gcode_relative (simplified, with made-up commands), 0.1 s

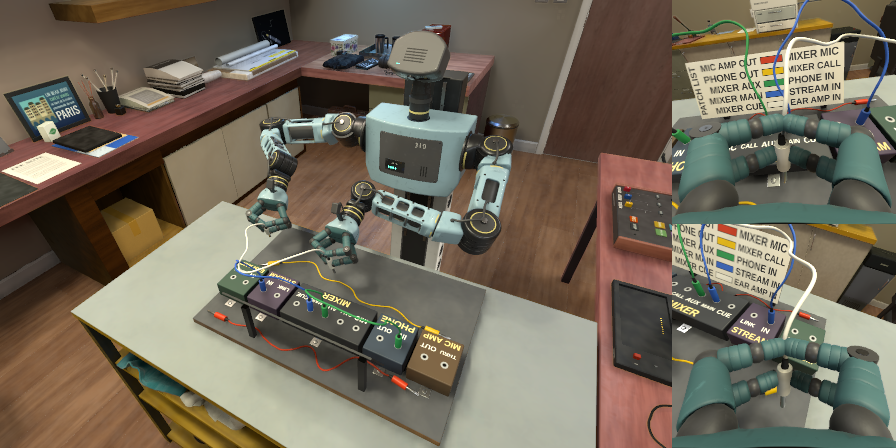R 547 -249 152, 84 24 -49, 36 -92 15, 0, tips 19 -4 107, 19 5 107, -19 12 107, -19 -12 107. L 584 -40 158, 95 -1 -31, -5 -99 -12, 0, tips 19 4 107, 19 -6 107, -19 -13 107, -19 11 107. Base. Camera 1132 319 777, -68 -40 -61, -48 88 -4

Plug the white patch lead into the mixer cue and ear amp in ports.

T1 G91 G1 X17.2 Y-0.7 Z1.4 A2.5 B-4.8 C-0.6 S0.0
T2 G91 G1 X14.5 Y-10.0 Z-2.1 A-0.7 B-3.0 C0.4 S0.0
